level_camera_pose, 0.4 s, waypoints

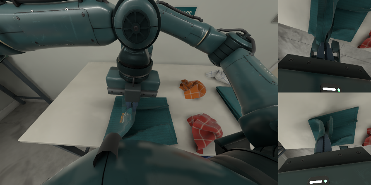R -18 231 357, -9 100 0, 100 9 1, 2. L -22 234 166, -10 100 -1, 100 10 -1, 5. Base. Head -14 46. Camera 1277, 0 72 70, 100 0 0
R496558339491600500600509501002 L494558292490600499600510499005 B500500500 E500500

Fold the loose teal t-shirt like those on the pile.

R501561340479598500598521500000 L500562293478598500598522499000
